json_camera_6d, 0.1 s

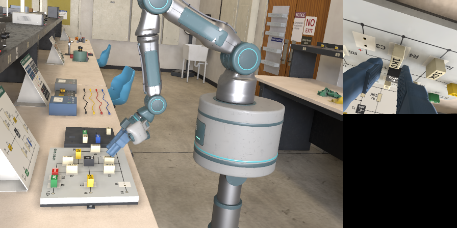R -226 143 1454, -67 74 3, 23 24 -94, 30. Base. Camera 597, 9 -97 -24
{"arm": {"position": [-0.226, 0.143, 1.454], "rotation": [0.707, 0.625, 0.332, 0.229, 0.242, -0.943], "gripper": 0.030}, "base": [0.000, 0.000, 0.000]}

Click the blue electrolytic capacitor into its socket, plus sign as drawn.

{"arm": {"position": [-0.230, 0.117, 1.462], "rotation": [0.720, 0.644, 0.260, 0.135, 0.238, -0.962], "gripper": 0.030}, "base": [0.000, 0.000, 0.000]}
